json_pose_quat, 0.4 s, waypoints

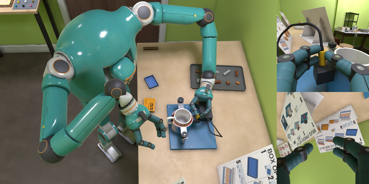R 509 -171 376, 70 9 -71, -14 99 -1, 36, tips 0 -27 146, 12 26 147, -12 26 147. L 499 153 121, 42 -91 3, -91 -42 4, 6, tips 0 11 144, 12 -12 146, -12 -13 146. Base. Camera 742 -474 1262, -39 38 -84, 71 70 -2
{"right": {"position": [0.509, -0.171, 0.376], "rotation": [0.379, -0.069, 0.923, 0.021], "gripper": 0.036, "thumb": [0.000, -0.027, 0.146], "index": [0.012, 0.026, 0.147], "middle": [-0.012, 0.026, 0.147]}, "left": {"position": [0.499, 0.153, 0.121], "rotation": [0.399, 0.595, -0.364, 0.595], "gripper": 0.006, "thumb": [0.000, 0.011, 0.144], "index": [0.012, -0.012, 0.146], "middle": [-0.012, -0.013, 0.146]}, "base": [0.000, 0.000, 0.000]}

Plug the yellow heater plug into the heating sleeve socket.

{"right": {"position": [0.510, -0.171, 0.376], "thumb": [0.000, -0.027, 0.145], "index": [0.012, 0.027, 0.147]}, "left": {"position": [0.498, 0.154, 0.121], "rotation": [0.398, 0.597, -0.365, 0.593], "gripper": 0.000, "thumb": [0.000, -0.016, 0.128], "index": [0.012, 0.011, 0.135], "middle": [-0.012, 0.010, 0.136]}}
